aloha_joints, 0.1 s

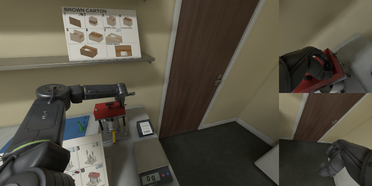R joints 128 68 -109 118 82 -74 52, 494 -270 434, 0 0 -100, 100 0 0, 17, tips 14 19 90, 14 60 91, 5 37 63, -9 34 55, -18 33 50. L joints 104 64 -117 91 58 -71 90, 567 449 257, 0 -1 -100, -60 -80 1, 37, tips 13 -16 104, 20 -65 105, 6 -66 105, -8 -33 55, -18 -33 50. Torso joints 821. Base. Head 30 31. Camera 132 45 714, 74 43 -52, 50 -87 0
[1.809, 1.114, -2.038, 1.589, 1.010, -1.241, 1.564, 0.45, 0.013, -0.016, 0.104, 0.020, -0.065, 0.105, 0.006, -0.066, 0.105, -0.008, -0.033, 0.055, -0.018, -0.033, 0.050, 2.237, 1.182, -1.900, 2.067, 1.425, -1.293, 0.902, 0.21, 0.014, 0.019, 0.090, 0.014, 0.060, 0.091, 0.005, 0.037, 0.063, -0.009, 0.034, 0.055, -0.018, 0.033, 0.050, 0.821, 0.000, 0.000, 0.000, 0.522, 0.548]

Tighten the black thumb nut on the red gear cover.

[1.797, 1.076, -2.030, 1.567, 1.011, -1.324, 1.664, 0.28, 0.013, -0.020, 0.104, 0.020, -0.057, 0.105, 0.006, -0.055, 0.105, -0.008, -0.034, 0.055, -0.018, -0.033, 0.049, 2.239, 1.185, -1.900, 2.071, 1.426, -1.295, 0.903, 0.20, 0.014, 0.019, 0.090, 0.014, 0.060, 0.091, 0.005, 0.037, 0.063, -0.009, 0.034, 0.056, -0.018, 0.033, 0.051, 0.821, 0.000, 0.000, 0.000, 0.520, 0.549]
